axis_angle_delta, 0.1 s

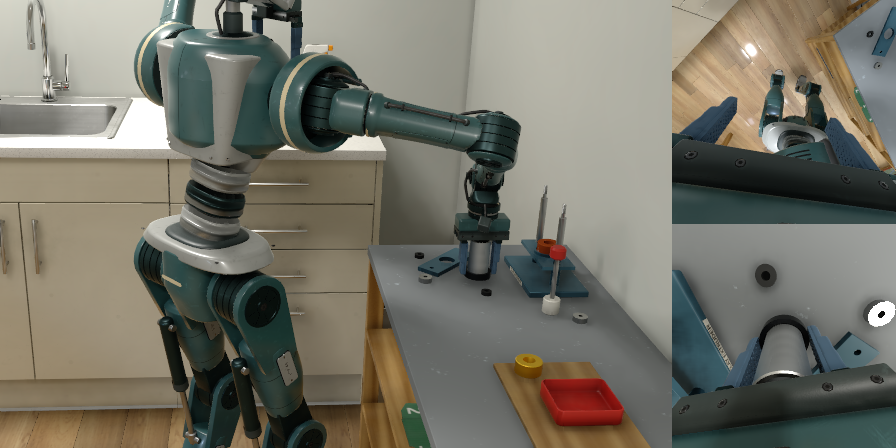R 438 -338 850, 0 -1 -100, -76 65 0, 57. L 260 126 1270, 0 0 -100, 0 -100 0, 110. Base. Camera -1093 -1340 1626, 68 64 -36, 69 -72 4

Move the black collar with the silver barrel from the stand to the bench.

right position: -0.1 0.0 -1.2; rotation: 0.80 -0.59 -0.10 0.2; gripper: 4.8
left position: 0.0 0.0 0.0
base: 0.0 0.0 0.0
